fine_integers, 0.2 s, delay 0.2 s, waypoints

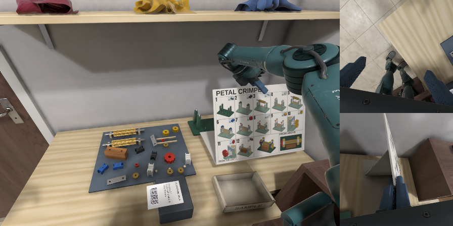R 493 -582 309, -46 -63 -63, -86 15 49, 3. L 360 329 299, 0 0 -100, 49 -87 0, 110. Base. Head -21 36. Camera 111 -32 593, 76 -29 -58, -36 -93 0
49254,-58232,30896,16228,-15620,1398,285,35996,32875,29877,30392,7926,48,11000,0,0,0,-3688,6212

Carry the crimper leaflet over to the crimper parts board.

48215,-56758,31396,17528,-14169,2305,342,36011,32939,29887,30436,7733,9,11000,13,-48,2,-3688,6212
